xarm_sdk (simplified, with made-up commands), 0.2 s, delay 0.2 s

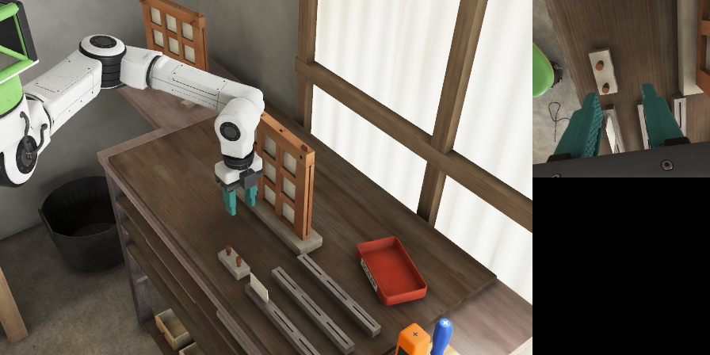R 719 -227 1029, 0 0 -100, 92 -40 0, 42. Base. Camera -144 -819 1980, 66 40 -64, 51 -86 0
arm.set_servo_cartesian([719.4, -226.9, 1029.4, 179.9, 0.1, 66.5])
arm.set_gripper_position(383)
base.move(0.0, 0.0, 0.0)

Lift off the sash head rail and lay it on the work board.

arm.set_servo_cartesian([771.9, -204.3, 1120.0, 180.0, 0.0, 66.5])
